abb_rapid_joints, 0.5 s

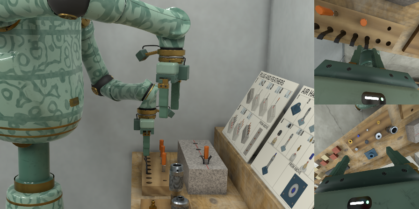R joints 96 29 -104 92 -114 94 -146, 471 -131 344, 0 0 -100, 0 100 0, 110. L joints 6 33 -33 112 70 -119 -82, 308 224 120, 0 0 -100, 31 -95 0, 30. Torso joints 557. Base. Camera 722 -1196 548, -25 95 -17, 96 26 3
T_ROB_R: MoveAbsJ [96.1,28.7,-103.8,91.6,-113.8,94.0,-146.3], vmax, fine, tool0;
T_ROB_R: g_MoveTo 110.0;
T_ROB_L: MoveAbsJ [6.1,32.6,-33.2,112.2,70.3,-118.9,-82.3], vmax, fine, tool0;
T_ROB_L: g_MoveTo 29.8;
Set_torso [556.6];
Set_base [0.0,0.0,0.0];

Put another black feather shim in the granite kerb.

T_ROB_L: MoveAbsJ [5.5,32.1,-33.8,109.6,67.0,-114.8,-85.6], vmax, fine, tool0;
Set_base [0.1,0.0,0.0];
